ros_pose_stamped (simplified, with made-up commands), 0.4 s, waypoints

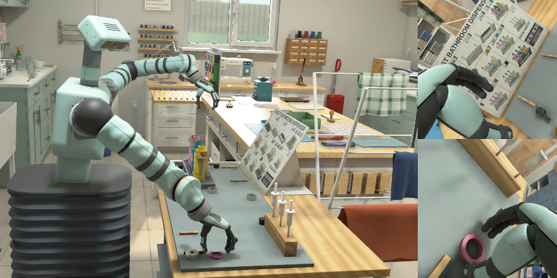R 402 -518 37, 0 0 -100, 100 0 0, 48, tips 13 9 105, 20 69 105, 5 70 105. L 497 313 276, 0 0 -100, -94 34 0, 52, tips 12 -7 104, 20 -71 105, 5 -72 105. Base. Camera 161 -1685 631, 17 96 -24, 99 -16 5
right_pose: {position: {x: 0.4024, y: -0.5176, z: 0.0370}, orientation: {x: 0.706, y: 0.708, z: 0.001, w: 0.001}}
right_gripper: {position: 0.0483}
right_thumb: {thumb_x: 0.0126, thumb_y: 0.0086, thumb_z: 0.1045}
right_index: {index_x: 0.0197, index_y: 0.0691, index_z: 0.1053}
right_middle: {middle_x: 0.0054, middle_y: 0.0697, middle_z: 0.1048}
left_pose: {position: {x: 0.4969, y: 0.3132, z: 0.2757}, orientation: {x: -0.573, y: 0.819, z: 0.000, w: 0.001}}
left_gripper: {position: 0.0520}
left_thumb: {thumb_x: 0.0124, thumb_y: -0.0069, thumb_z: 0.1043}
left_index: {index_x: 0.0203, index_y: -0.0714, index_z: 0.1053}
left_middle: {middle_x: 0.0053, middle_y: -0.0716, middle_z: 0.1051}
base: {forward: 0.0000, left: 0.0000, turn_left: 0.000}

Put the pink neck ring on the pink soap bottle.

right_pose: {position: {x: 0.4034, y: -0.5173, z: 0.0221}, orientation: {x: 0.704, y: 0.710, z: -0.001, w: -0.002}}
right_gripper: {position: 0.0245}
right_thumb: {thumb_x: 0.0127, thumb_y: 0.0153, thumb_z: 0.1045}
right_index: {index_x: 0.0197, index_y: 0.0612, index_z: 0.1053}
right_middle: {middle_x: 0.0054, middle_y: 0.0640, middle_z: 0.1048}
left_pose: {position: {x: 0.4971, y: 0.3127, z: 0.2757}, orientation: {x: -0.572, y: 0.820, z: -0.002, w: -0.001}}
left_gripper: {position: 0.0521}
left_thumb: {thumb_x: 0.0126, thumb_y: -0.0067, thumb_z: 0.1043}
left_index: {index_x: 0.0203, index_y: -0.0716, index_z: 0.1053}
left_middle: {middle_x: 0.0052, middle_y: -0.0718, middle_z: 0.1051}
